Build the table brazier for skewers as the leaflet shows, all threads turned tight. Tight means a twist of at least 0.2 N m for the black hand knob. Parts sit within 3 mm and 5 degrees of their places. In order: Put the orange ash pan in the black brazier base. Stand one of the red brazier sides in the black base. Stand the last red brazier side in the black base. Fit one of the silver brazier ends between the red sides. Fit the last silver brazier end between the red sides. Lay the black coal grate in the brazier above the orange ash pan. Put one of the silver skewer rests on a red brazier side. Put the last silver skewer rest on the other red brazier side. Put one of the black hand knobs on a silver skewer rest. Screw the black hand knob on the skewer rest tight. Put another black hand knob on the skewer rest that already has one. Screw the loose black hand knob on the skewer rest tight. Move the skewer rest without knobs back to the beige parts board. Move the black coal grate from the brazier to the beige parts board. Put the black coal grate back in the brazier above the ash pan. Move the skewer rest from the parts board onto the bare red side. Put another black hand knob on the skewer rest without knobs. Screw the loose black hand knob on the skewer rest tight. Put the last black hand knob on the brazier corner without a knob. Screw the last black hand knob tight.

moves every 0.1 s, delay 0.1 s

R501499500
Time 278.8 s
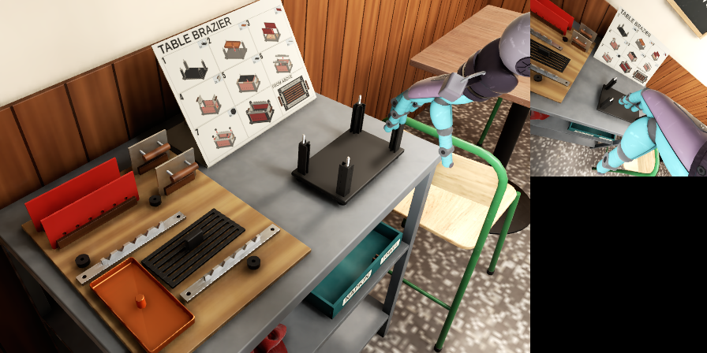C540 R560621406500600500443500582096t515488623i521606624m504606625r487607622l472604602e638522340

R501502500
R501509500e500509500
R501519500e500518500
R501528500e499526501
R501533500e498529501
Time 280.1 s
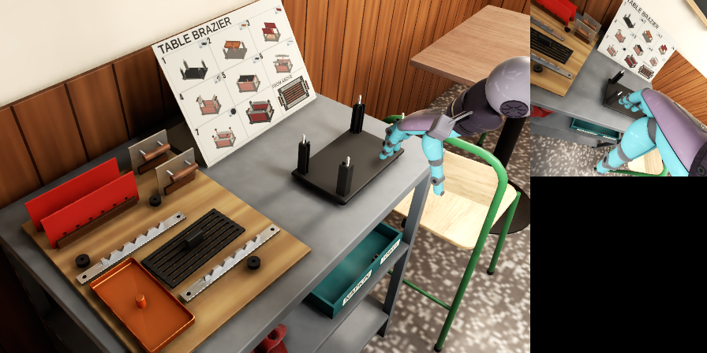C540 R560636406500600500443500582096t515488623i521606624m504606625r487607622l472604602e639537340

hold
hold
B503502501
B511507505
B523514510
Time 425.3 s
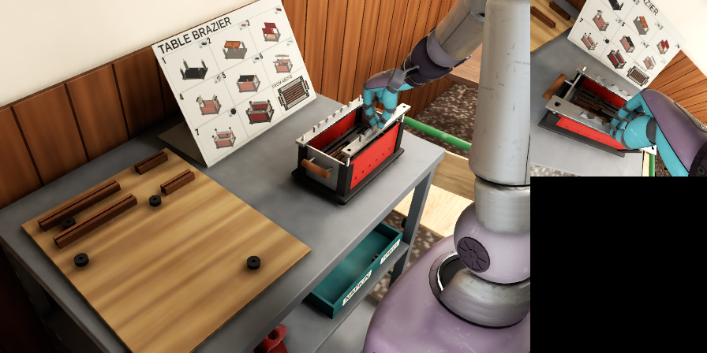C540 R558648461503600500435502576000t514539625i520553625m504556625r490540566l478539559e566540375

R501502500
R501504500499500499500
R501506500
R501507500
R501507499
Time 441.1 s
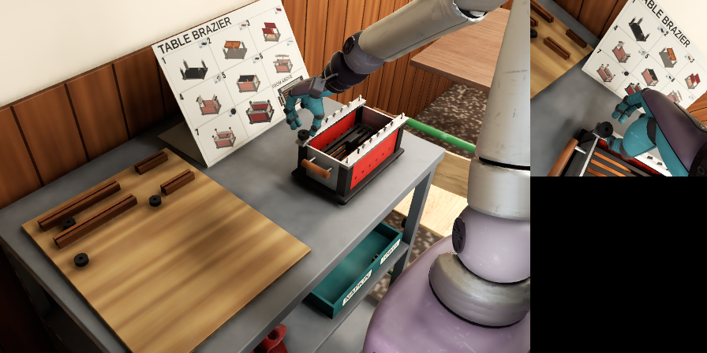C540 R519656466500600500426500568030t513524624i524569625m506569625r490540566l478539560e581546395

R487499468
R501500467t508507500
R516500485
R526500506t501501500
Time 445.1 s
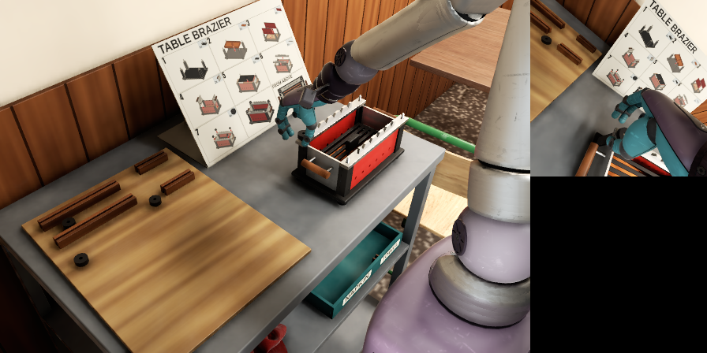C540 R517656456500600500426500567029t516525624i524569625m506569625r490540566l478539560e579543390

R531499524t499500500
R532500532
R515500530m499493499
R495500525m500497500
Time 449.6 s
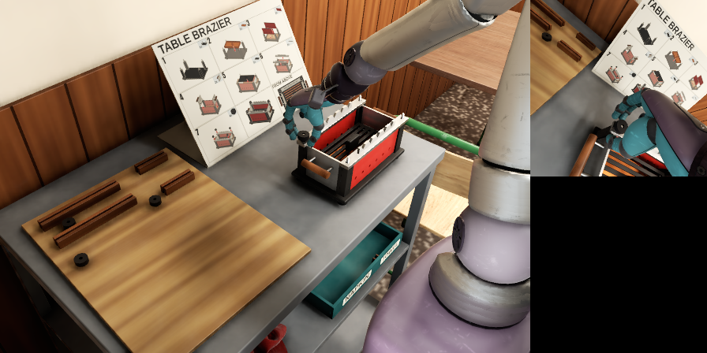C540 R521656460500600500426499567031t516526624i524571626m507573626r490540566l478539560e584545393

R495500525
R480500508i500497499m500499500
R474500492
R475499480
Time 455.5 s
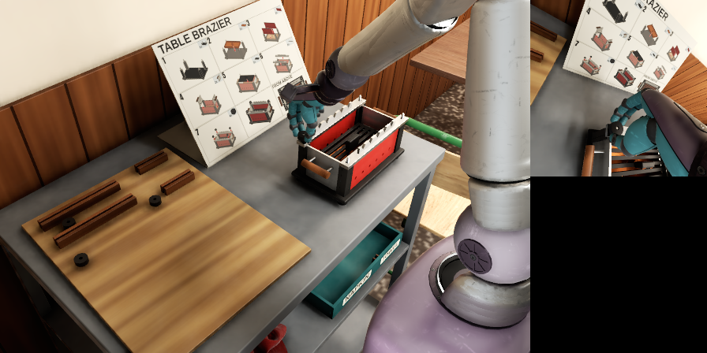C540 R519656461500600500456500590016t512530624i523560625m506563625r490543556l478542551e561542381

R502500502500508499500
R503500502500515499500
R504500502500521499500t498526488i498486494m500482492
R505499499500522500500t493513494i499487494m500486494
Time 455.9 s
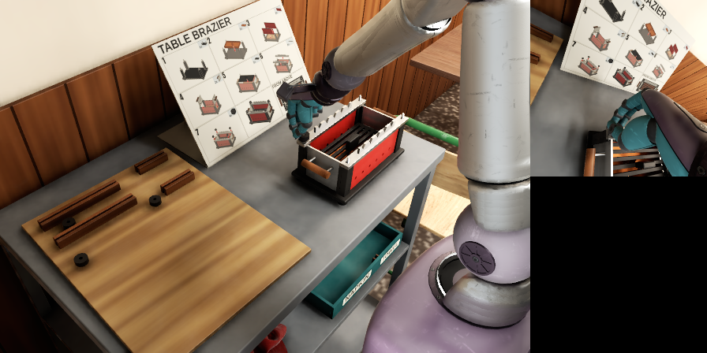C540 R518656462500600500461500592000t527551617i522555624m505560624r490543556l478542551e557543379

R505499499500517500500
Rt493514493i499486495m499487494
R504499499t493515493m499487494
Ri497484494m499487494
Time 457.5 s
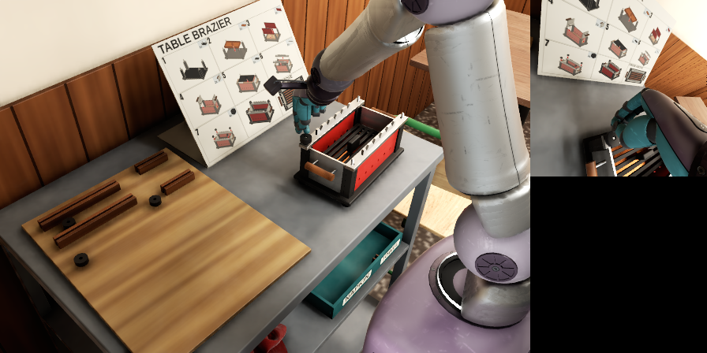C540 R519655463499600501481499598000t522551618i521557626m505547621r490543556l478542551e545545372

R501487498t493469504i502516501m501520504r500498506
R501485499500497500500t495473504i502517502m501520504
R501488499500489500500t498484503m500512502r500500502l500500502
R502493500500481500500t500495502i501503500r500500502l500500502e534492514
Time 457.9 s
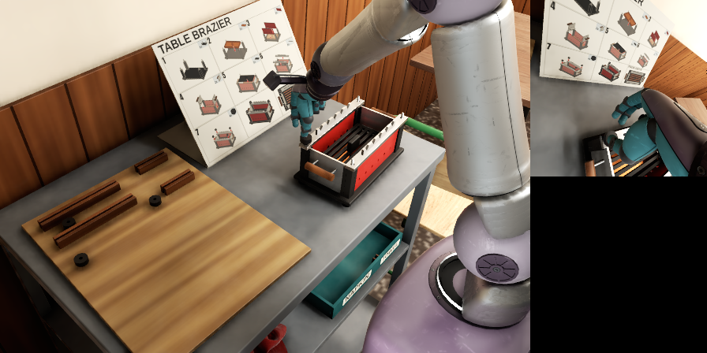C540 R518652462499600501478499598035t515521622i523573627m506569625r490541562l478540556e548543371

R502496500500475500500t500500501i501500499r500500502e542493522
R502497500500472500500i500499499l500500502e544495524
R501497500501469500500t500501500i500499499r500500502e544497525
R501497500501467500500t500501501e539500524
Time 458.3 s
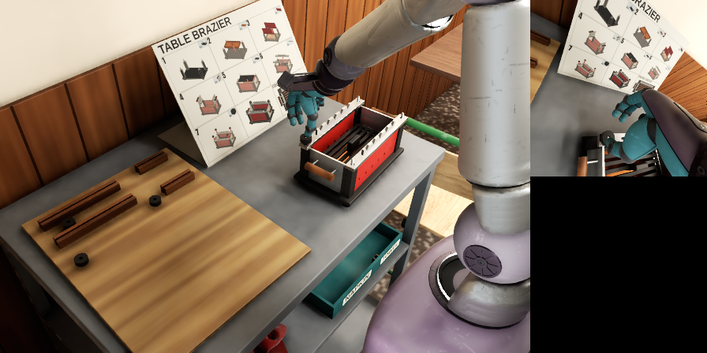C540 R519652462500600500453500588036t515521623i524572626m506571625r490541564l478540558e561541378

R501497500501465501500l501500501
R501498500501460501500i500499500r500499501
R501498500501452501500t500501500i500499499
R503498496501456501500t500501500l500499501
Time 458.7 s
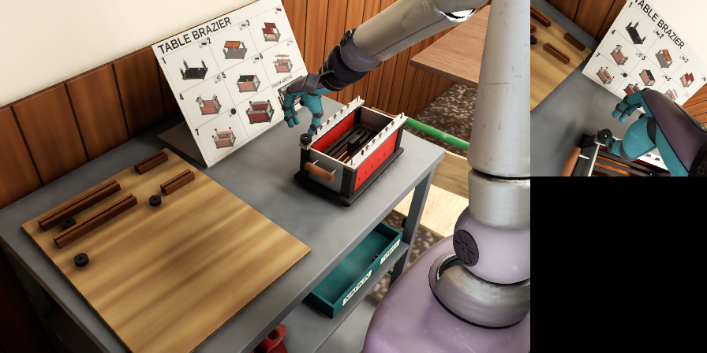C540 R519651462500600500422500563034t515522624i524571626m506571625r490540566l479540559e571543386

R507499490500469500500
R509500487
hold
hold
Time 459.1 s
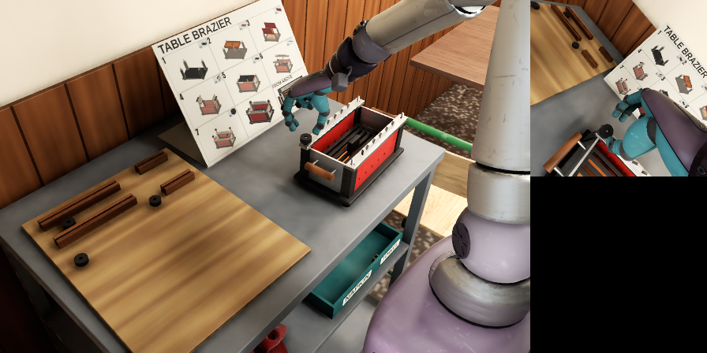C540 R521651459500600500408500540033t515523624i524571625m506571625r490540566l478539560e575543389

hold
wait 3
R500504498
R500509497500501500500
R500513497
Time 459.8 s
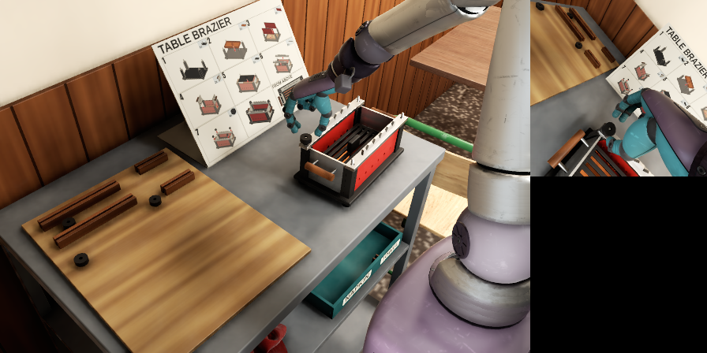C540 R521652459500600500408500540033t515523624i524571625m506571625r490540566l478539560e575544390

R500514498
R500511499
hold
hold
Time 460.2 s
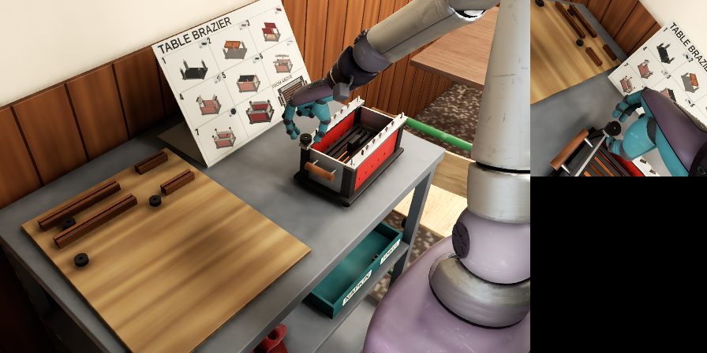C540 R520656458500600500408500540033t515523624i524571625m506571625r490540566l478539560e575545392

R501500499
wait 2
R501499500501500501500t500504500i500496500m500495500
hold
Rm500495500
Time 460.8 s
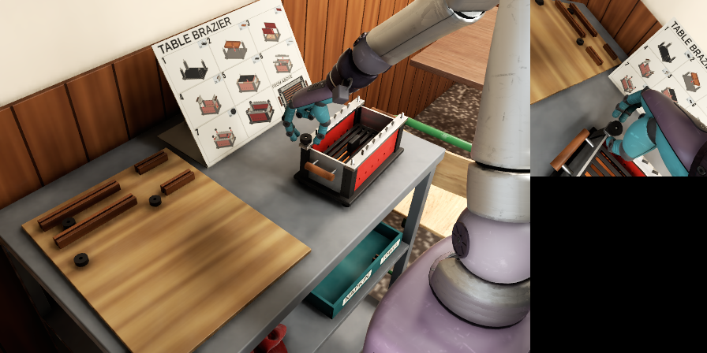C540 R520656458500600500408500540030t515524624i524569625m506569625r490540566l478539560e576545392

R501499499t500503500i500496500m500495500
Rt500503500i500496500m500495500
R501499499500501500500i500496500m500495500
Rt500498500i500496500m500500499
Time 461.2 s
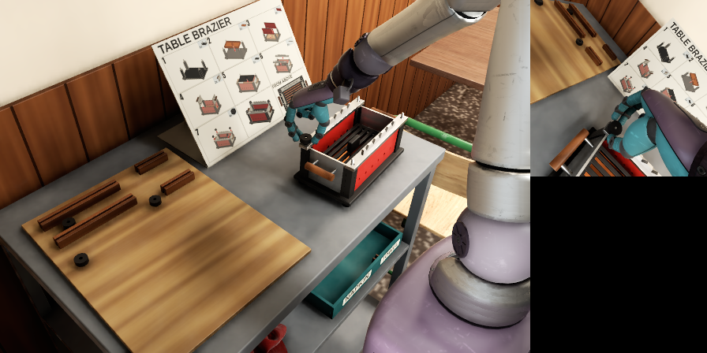C540 R521656459499600500408499540022t515527624i524565625m506564626r490540566l478539560e576545392

Ri500496500m500500499
R501499499500501500500t500506499i500498499m500495498
R501499499500502500500t501519495i499493497m500489496r500501498l501501498
R501499499500506500500t503530490i498487495m499484494r500500497l501501497
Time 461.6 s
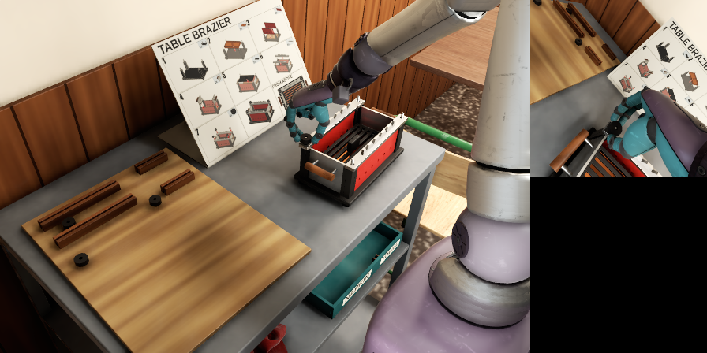C540 R520656459500600500409499541020t515528624i524562625m506563625r490540566l478539560e576545392

R501499499500511500500t503530489i498486495m499483493
R500499499500516500500t503522493i498490497m499487495r500500497l501500497
R500499500500518501500t504525490i497489496m500485493r500500497
R500499500500519501500t506529488i497488495m500483492l500500498
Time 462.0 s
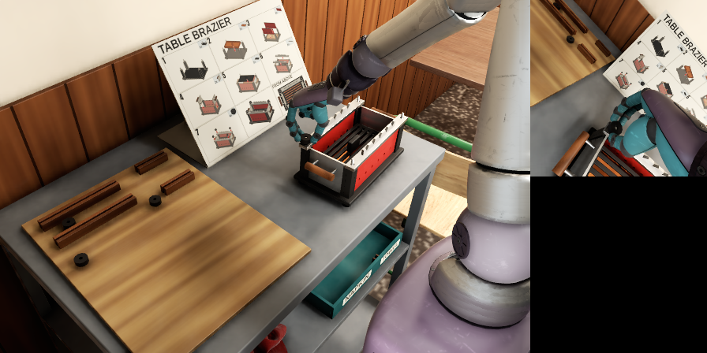C540 R520656458500600500415500553017t513529624i524561625m506563626r490540562l479540556e574544390

R501499500500519500500t507532486i497486495m499482491r500500497l500500498
R501499501500519500500i498487495l500500498
R501499501500519500500r500501497l500501498
Rm500481490l500501498
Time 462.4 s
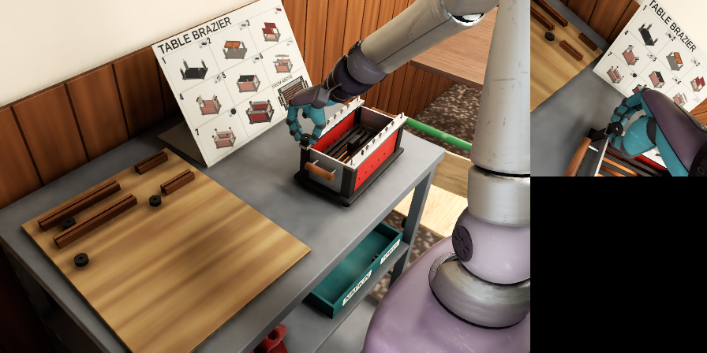C540 R520656458499600500427500569016t513530624i524559624m504562625r490540559l479540553e572542386

R501499501501509500500
Rt508531487m501481491r500501498l500501498
hold
R502499501500501500500t509532486r500501499
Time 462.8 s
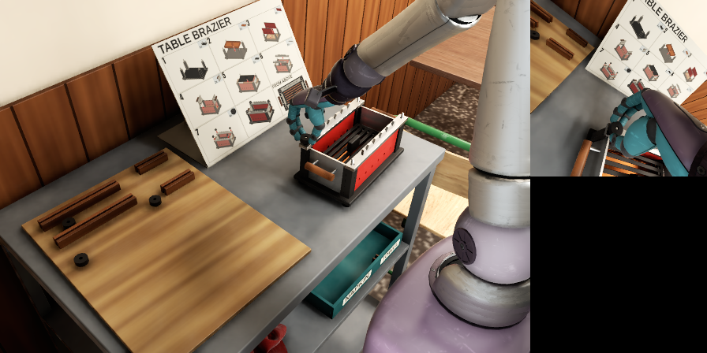C540 R520656458499600501433499574016t512530624i524559624m506563625r490541556l478541551e570542385

hold
R501499501t509532486r500502499
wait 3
R501499501500504500500t510532486m499481490
R501499501500509500500
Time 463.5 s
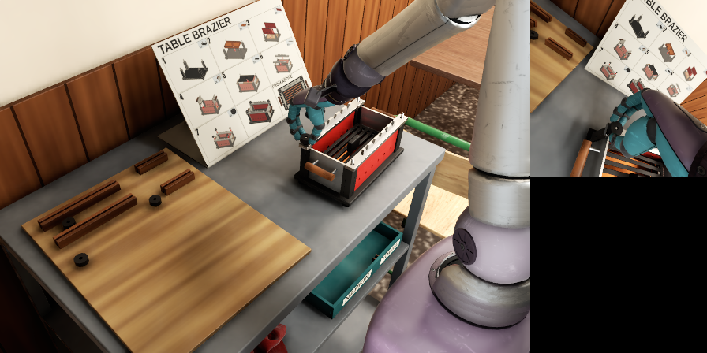C540 R520656458499600500433499574016t513530624i524560624m506562625r490543556l478542551e570542385

R501499502500513500500
R501499502500514500500
R501499501500511500500
R501499501
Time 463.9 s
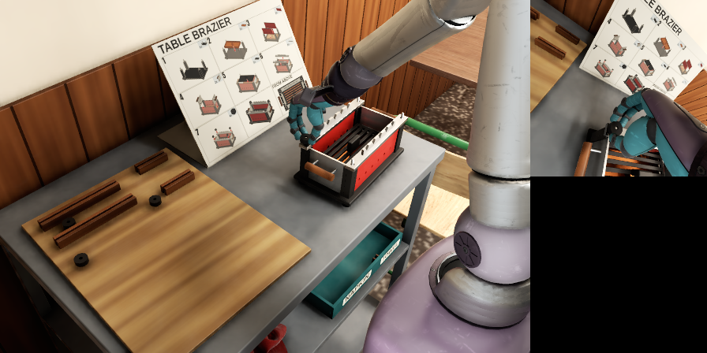C540 R520656459499600500442500581016t512530624i524560624m504561625r490543556l478542551e566542382

Rt512533485m501483491
hold
hold
hold
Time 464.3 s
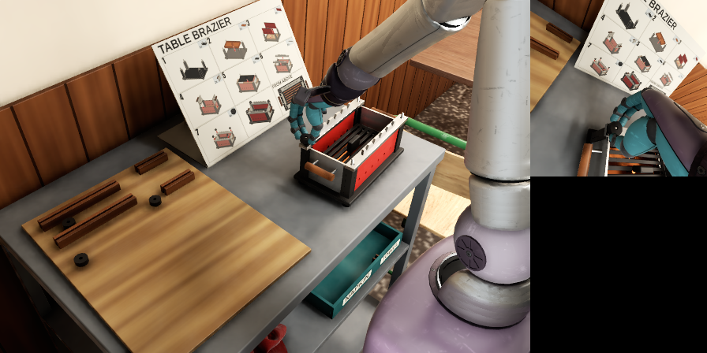C540 R520656459499600500445500584016t513530624i525560624m506562625r490543556l478542551e565542381

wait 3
R500500500500507500500
R500499501500513500500
R500499501500513500500t513533485i496487495m499482491
hold
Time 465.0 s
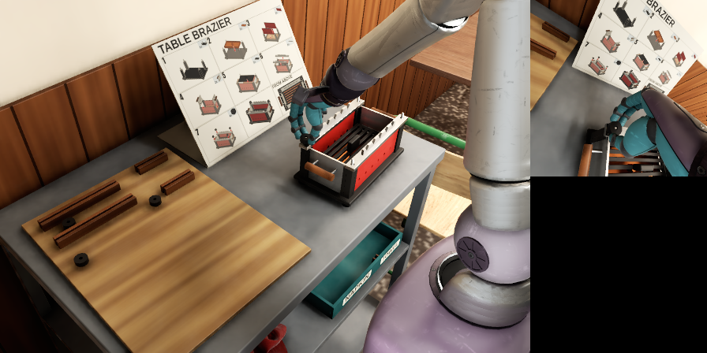C540 R520656459499600500451500587016t513530624i524560624m507562625r490543556l478542551e560542379

hold
R500499500
hold
Rt514534484
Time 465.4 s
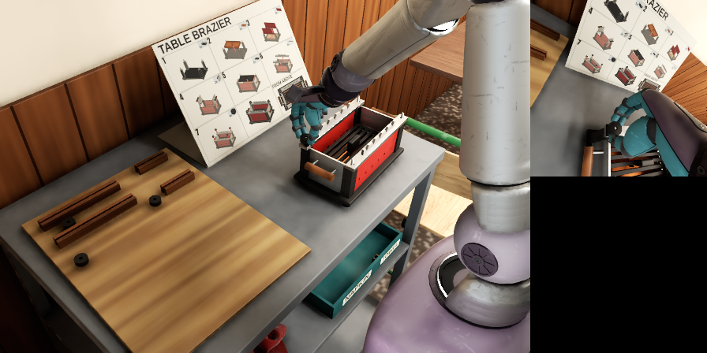C540 R520656459499600500455500589017t513529624i523561625m508562625r490543556l478542551e559542378

hold
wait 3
Rt515534484
hold
hold
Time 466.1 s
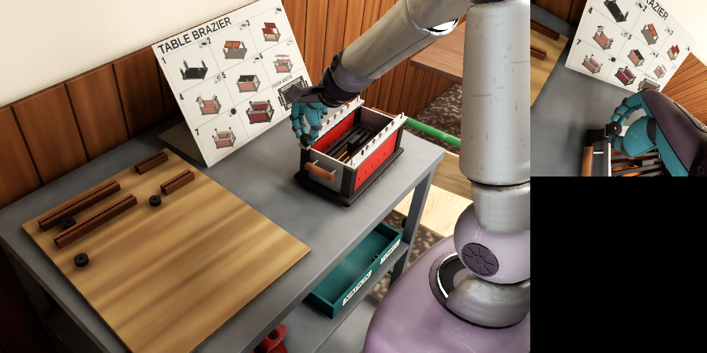C540 R520656459499600500455500589017t514529624i523561625m508562625r490543556l478542551e559542378

hold
R501499499500500500500
hold
hold
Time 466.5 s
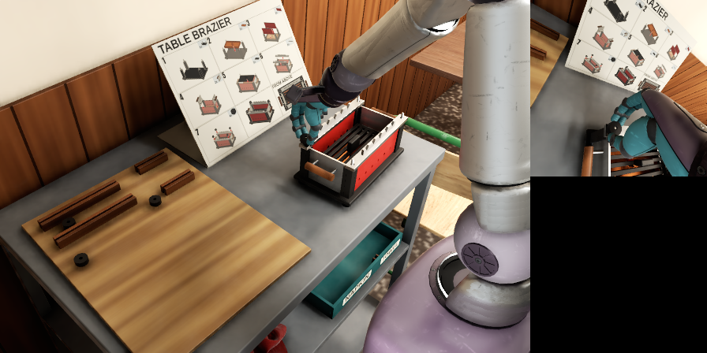C540 R521656459499600500455500589017t515529624i523561625m508562625r490543556l478542551e559542378

hold
R501499499500500500500
Ri498486495m497481490
hold
hold
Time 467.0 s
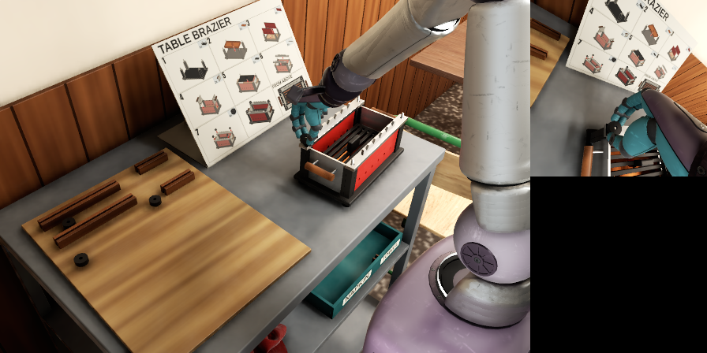C540 R521656459500600500454500589017t517530624i523561625m506561625r490543556l478542551e559542378

Rt509525491i498489497m499486494
Rt503509498i499496499m500495498
Rt500499500i500501500m501501500
Rt500497500i500503500m501504500
Rt501496500i500505500m501505500
Rt500491500i500512500m501511500r500498504l500499504
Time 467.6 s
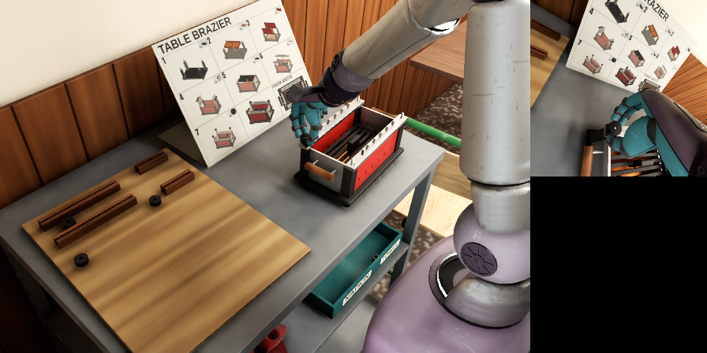C540 R521656459499600500455500589022t516526624i524564625m506564625r490543556l478542551e559542378

Rt499493500i500509500m500509500l500499503
R501500500t499496500m500506500r500498507l501498506
Ri500501500l500500503
Rr500500503l500500503
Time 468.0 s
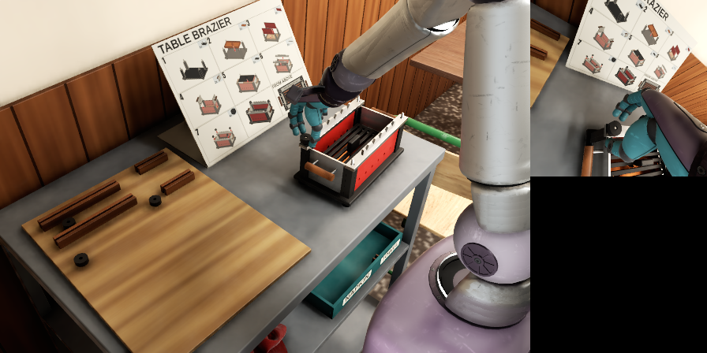C540 R521656459500600500455500589039t515520624i524573625m506574625r490541561l478540556e559542378

Rr500500502l500500502
R501499500r500500502
R500496500501501500500
R498488499r500500502l501500501
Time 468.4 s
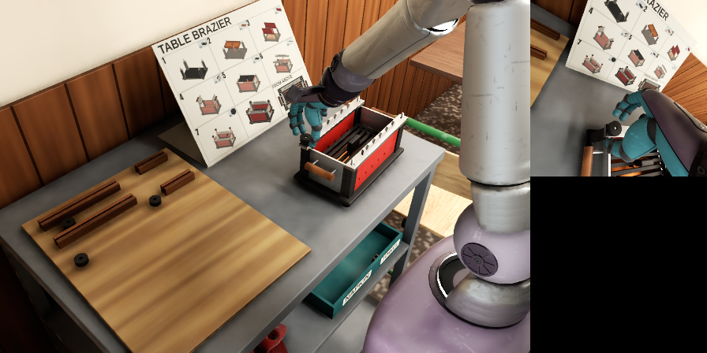C540 R520656459500600500455500589039t515520624i524573625m506574625r490541565l478540558e559542378

R494480498
R478478493500499501500r500499501
R460481489500497500500l500499501
R444488485500495500500
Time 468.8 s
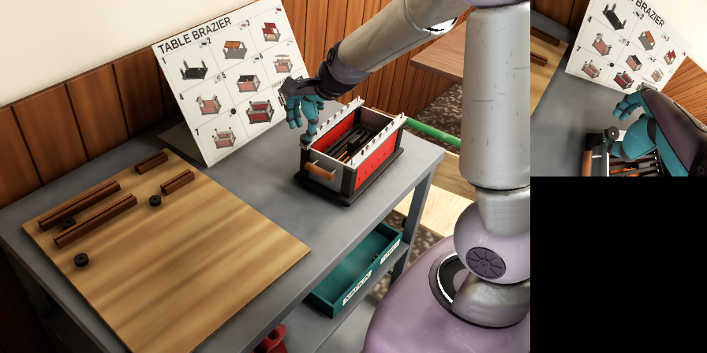C540 R515650458499600500455499589039t515520624i524573625m506574625r490540566l479539559e556541372

R435493483500494500500
R431496482500493500500
R429498481500493500500
R428499481500493500500
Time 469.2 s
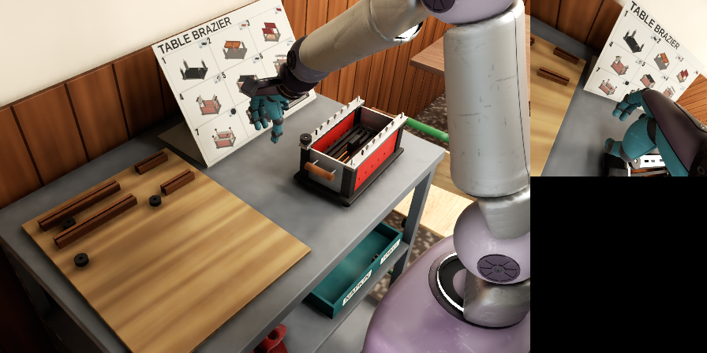C540 R495649452500600500449500586039t515520624i524573625m506574625r490540566l479539560e546544368

R428499481500494500500
R429500481500494500500
R429502481500494501500
R430507481500493501500
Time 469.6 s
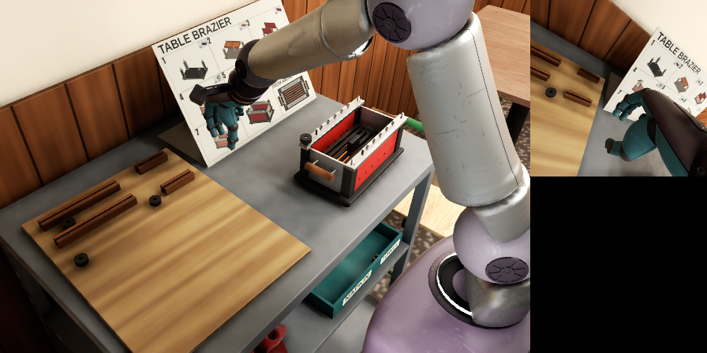C540 R473649446500600500443500582039t515520624i524573625m506574625r490540566l479539560e534549365

R431512481500493501500
R433521482500494501500
R438530484500494500500
R448541486500495500500
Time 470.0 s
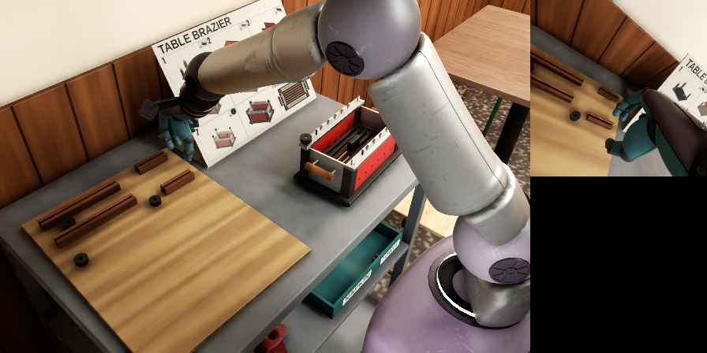C540 R452654441500600500438500578039t515520624i524573625m506574625r490540566l479539560e522557364

R460549489
R475548493500498501500
R486542496
R495527499
